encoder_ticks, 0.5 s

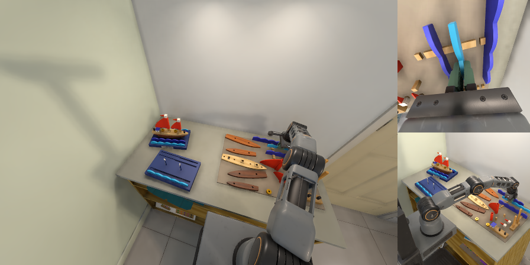R joints 17 73 40 3 59 -109, 692 -183 864, 14 0 -99, 99 1 14, 7. Torso joints 526. Base. Camera 18 188 1556, 67 19 -71, 27 -96 0
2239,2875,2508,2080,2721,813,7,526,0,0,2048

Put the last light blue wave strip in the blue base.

2150,2674,2799,2076,2642,926,0,526,0,0,2048
